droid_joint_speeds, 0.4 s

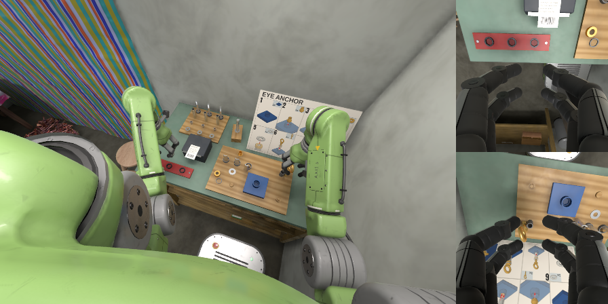R joints -12 -31 92 53 116 153 30, 440 -118 249, -1 0 -100, -15 99 0, 27, tips 18 -22 147, 18 22 147, -18 22 147, -18 -21 147. L joints 31 -40 91 65 65 -154 124, 368 372 240, 0 0 -100, 0 -100 0, 26, tips 18 21 147, 18 -21 147, -18 -21 147, -18 21 147. Torso joints 816. Base. Camera 95 23 846, 48 16 -86, 32 -95 0

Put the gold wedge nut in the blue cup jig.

[0.36, -0.15, 0.02, -0.17, 0.52, -0.66, -1.77, 0.78, 0.000, 0.000, 0.000, 0.000, 0.000, 0.000, 0.000, 0.000, 0.000, 0.000, 0.000, 0.000, -0.63, 0.23, -0.18, -0.19, -0.29, 0.35, 0.34, 0.79, 0.000, 0.000, 0.000, 0.000, 0.000, 0.000, 0.000, 0.000, 0.000, 0.000, 0.000, 0.000, -0.002, 0.000, 0.000, 0.000]
